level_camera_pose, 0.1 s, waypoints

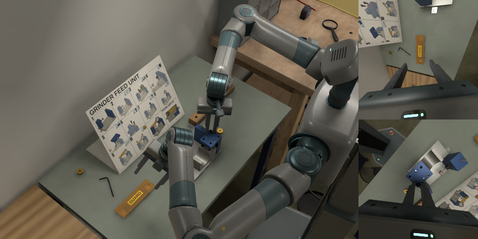R 182 1362 1126, 0 100 0, -100 0 3, 19. L -56 1299 851, -39 92 6, 81 37 -46, 77. Camera 1487, 3 76 65, 100 -4 0
R546840532500600500400500503019 L486825463461592506581537454077

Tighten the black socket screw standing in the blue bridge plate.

R546841532500600500419500442019 L486825463461592505581536454077
